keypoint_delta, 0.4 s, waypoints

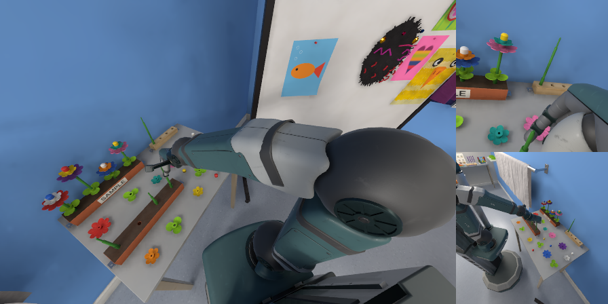R -244 481 335, -35 92 -15, -44 -2 90, 11, tips 15 28 124, 15 66 126, 6 43 74. Base. Camera 637, 0 74 67, 100 0 0

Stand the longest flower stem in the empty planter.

R500497500498500504502500496t500500500i500500500m500500501 B500500500
